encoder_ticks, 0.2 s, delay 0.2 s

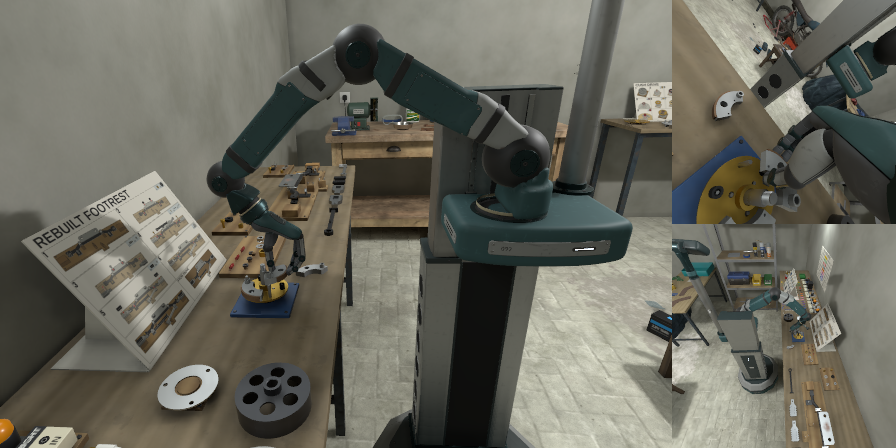R joints 92 51 84 81 168, 38 -457 81, 12 -1 -99, -13 99 -3, 22, tips 14 15 126, 20 53 125, 4 52 124. Torso joints 699. Base. Camera 794 -277 508, -92 -8 -39, -7 100 -4
3093,2628,3002,2969,3962,22,14,15,126,20,53,125,4,52,124,699,0,0,2048

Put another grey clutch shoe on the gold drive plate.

3093,2641,3000,2958,3962,7,14,31,124,20,50,124,5,43,119,699,0,0,2048
